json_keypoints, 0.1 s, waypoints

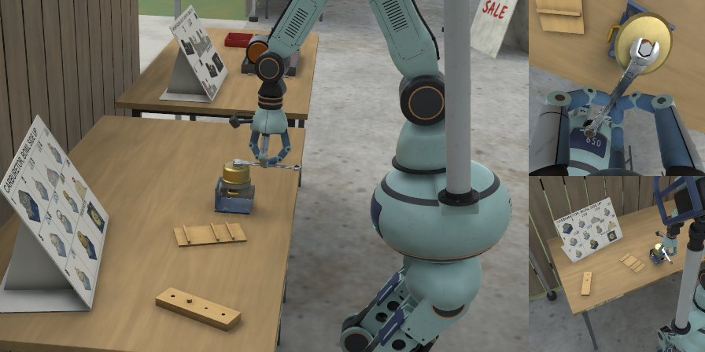R 340 2 119, 1 5 -100, -10 -99 -5, 7, tips 0 -19 133, 5 5 133, -7 5 132. Base. Camera 198 1832 852, 7 -92 -38, -99 -10 4
{"arm": {"points": [338.7, -4.6, 239.2, 341.1, 15.3, 120.1, 338.3, -11.9, 118.7], "thumb": [0.0, -19.0, 133.0], "index": [5.4, 4.9, 132.7], "middle": [-7.2, 5.0, 132.4]}, "base": [0.0, 0.0, 0.000]}

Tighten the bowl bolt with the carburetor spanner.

{"arm": {"points": [338.0, 10.0, 239.3, 342.8, 25.5, 120.0, 337.4, 6.3, 119.0], "thumb": [0.0, -13.4, 130.0], "index": [0.7, 0.6, 128.6], "middle": [-2.2, 0.7, 128.4]}, "base": [0.0, 0.1, 0.001]}
